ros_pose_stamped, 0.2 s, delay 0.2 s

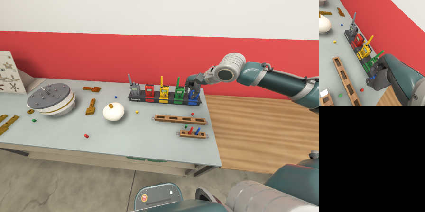R 496 -233 998, -2 8 -100, 96 30 0, 15, tips 15 26 124, 15 68 125, 7 43 74, -10 40 66, -21 39 60. Base. Head -9 50. Camera 128 -17 1378, 63 -10 -77, -16 -99 0
pose: {position: {x: 0.4958, y: -0.2333, z: 0.9976}, orientation: {x: -0.593, y: -0.804, z: -0.024, w: 0.031}}
gripper: {position: 0.0148}
thumb: {thumb_x: 0.0147, thumb_y: 0.0257, thumb_z: 0.1243}
index: {index_x: 0.0149, index_y: 0.0677, index_z: 0.1250}
middle: {middle_x: 0.0067, middle_y: 0.0432, middle_z: 0.0740}
ring: {ring_x: -0.0099, ring_y: 0.0401, ring_z: 0.0660}
little: {little_x: -0.0211, little_y: 0.0388, little_z: 0.0595}
base: {forward: 0.0000, left: 0.0000, turn_left: 0.000}
head: {pan: -0.161, tilt: 0.874}

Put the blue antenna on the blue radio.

pose: {position: {x: 0.4553, y: -0.2407, z: 0.9801}, orientation: {x: -0.329, y: -0.944, z: -0.009, w: 0.025}}
gripper: {position: 0.0145}
thumb: {thumb_x: 0.0149, thumb_y: 0.0258, thumb_z: 0.1243}
index: {index_x: 0.0149, index_y: 0.0680, index_z: 0.1250}
middle: {middle_x: 0.0065, middle_y: 0.0435, middle_z: 0.0736}
ring: {ring_x: -0.0100, ring_y: 0.0401, ring_z: 0.0661}
little: {little_x: -0.0207, little_y: 0.0389, little_z: 0.0595}
base: {forward: 0.0001, left: 0.0000, turn_left: 0.000}
